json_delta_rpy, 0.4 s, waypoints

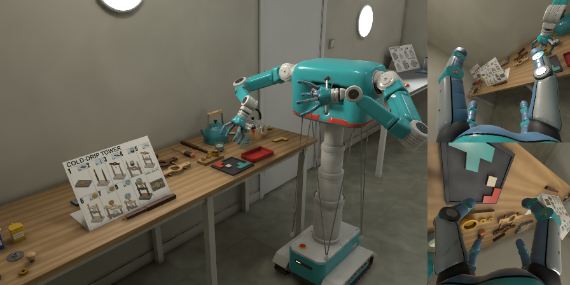R 422 -379 159, 59 -15 -80, 69 -42 59, 101, tips 0 -57 123, 57 0 123, 0 57 123, -57 0 123. L 425 61 446, 43 -89 -14, -90 -43 -1, 126, tips 0 73 123, 73 0 123, 0 -73 123, -73 0 123. Base. Camera 1789 949 864, -64 -68 -36, -72 69 -4

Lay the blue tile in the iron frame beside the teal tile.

{"right": {"position": {"x": -10.4, "y": -18.6, "z": 132.7}, "rotation": {"roll": 12.1, "pitch": 4.4, "yaw": -16.6}, "thumb": {"thumb_x": 0.0, "thumb_y": 0.6, "thumb_z": -0.1}, "index": {"index_x": -0.4, "index_y": 0.0, "index_z": -0.1}, "middle": {"middle_x": 0.0, "middle_y": -0.5, "middle_z": 0.0}, "ring": {"ring_x": -0.3, "ring_y": 0.0, "ring_z": 0.0}}, "left": {"position": {"x": -0.2, "y": 0.0, "z": 0.3}, "rotation": {"roll": 0.0, "pitch": -0.1, "yaw": 0.0}}, "base": {"forward": -0.2, "left": 0.0, "turn_left": 0.0}}
